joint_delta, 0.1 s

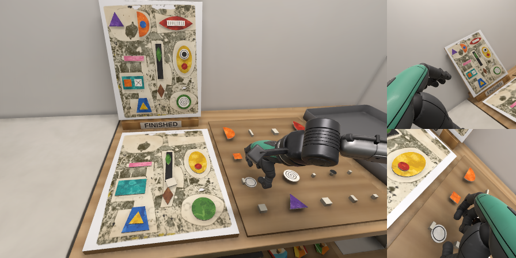R joints 126 78 -125 133 56 -58 61, 461 -238 44, 0 0 -100, 100 7 0, 25, tips 16 19 107, 16 75 107, 6 43 74, -9 40 66, -21 39 59. L joints 121 129 -80 130 137 -51 -24, 355 362 304, 49 -45 -75, -72 26 -64, 96, tips 15 12 123, 21 -106 124, 4 -106 125, -13 -107 122, -28 -104 102. Torso joints 209. Base. Head -9 26. Camera 165 -14 423, 80 -14 -58, -15 -99 3

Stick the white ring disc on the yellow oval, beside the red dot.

R493505499488521539430501t500500500i500500500m500500500r500500500l500500500 B500500500
